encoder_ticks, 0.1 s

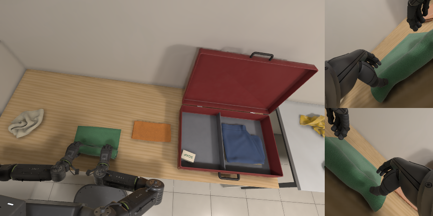R joints 29 42 -86 123 -28 -76 89, 398 -86 847, 37 4 -93, 92 8 37, 42, tips 13 12 104, 17 67 106, 3 66 105, -11 67 102, -23 68 92. L joints 32 40 -90 122 -27 -78 91, 397 73 846, 37 -4 -93, -92 10 -37, 42, tips 13 -12 105, 18 -66 105, 3 -66 106, -11 -67 102, -24 -68 92. Torso joints 787. Base. Camera 181 -328 1965, 45 -7 -89, 7 -99 12
2377,2532,1069,3448,1730,1189,3065,42,13,12,104,17,67,106,3,66,105,-11,67,102,-23,68,92,2417,2505,1022,3437,1738,1164,3080,42,13,-12,105,18,-66,105,3,-66,106,-11,-67,102,-24,-68,92,787,0,0,2048

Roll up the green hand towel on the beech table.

2384,2526,1075,3441,1748,1189,3057,41,13,13,104,17,65,105,3,65,105,-11,65,102,-23,67,92,2423,2505,1031,3433,1759,1170,3075,41,13,-14,105,18,-65,105,3,-64,106,-11,-66,102,-24,-67,92,787,0,0,2048
